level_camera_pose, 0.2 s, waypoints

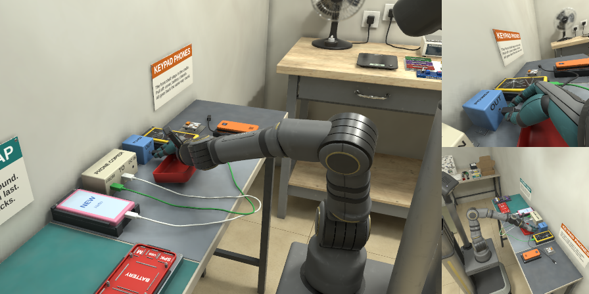R -159 496 914, -82 50 27, 32 0 95, 1, tips 12 30 105, 17 48 106, 5 38 53. Base. Camera 1377, 0 46 89, 100 0 0
R460624479418550527532500595001t500500500i500500500m500500500 B500500500

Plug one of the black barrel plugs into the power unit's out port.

R459624478418550527532501595000t503522491i500479490
